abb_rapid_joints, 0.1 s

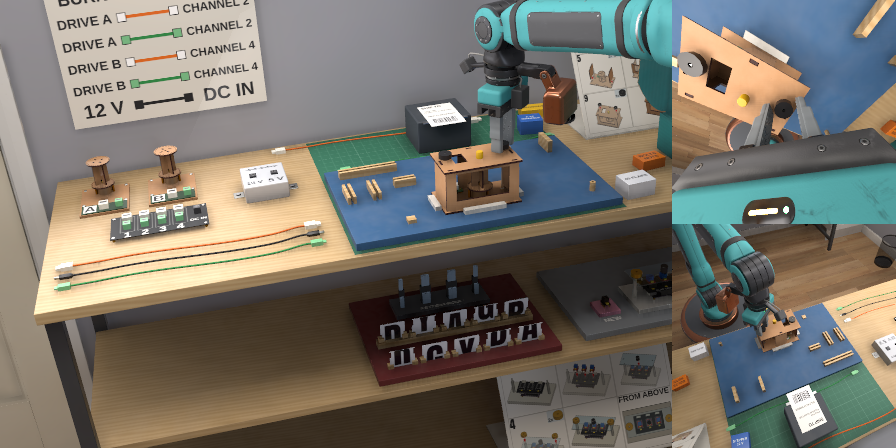R joints -36 0 102 0 78 154, 541 353 122, 0 0 -100, 88 -47 0, 33. Camera -995 382 808, 86 17 -48, 15 -99 -8
MoveAbsJ [-36.3,0.1,101.6,0.0,78.0,154.5], vmax, fine, tool0;
g_MoveTo 32.9;

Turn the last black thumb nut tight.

MoveAbsJ [-36.3,0.2,101.4,0.1,78.3,121.0], vmax, fine, tool0;
g_MoveTo 38.9;
